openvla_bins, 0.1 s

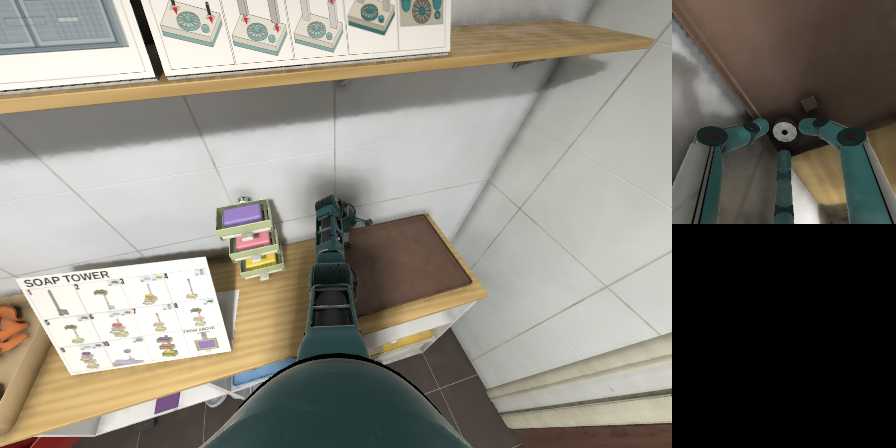R 19 41 930, -4 56 83, -70 58 -42, 42, tips 0 -29 152, 25 15 153, -25 14 153. Base. Head 1 49. Camera 1563, 0 -66 -75

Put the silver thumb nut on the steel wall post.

128 130 130 128 128 128 73 128 128 128 128 128 128 128 128 128 128 128 128 128 128
